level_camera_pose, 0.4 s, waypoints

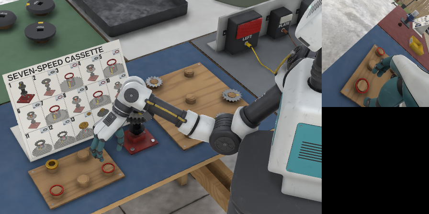R -124 1210 1196, 0 100 -2, -79 -2 -61, 56, tips 15 11 125, 24 82 126, 6 83 125, -10 40 66, -21 39 60. Base. Camera 1296, 2 65 76, 100 -3 0
R469803549500600498421498439056t500500500i500500500m500500500r500500500l500500500 B500500500

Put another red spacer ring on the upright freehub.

R468817547498600499427498432056t500501500i500500499
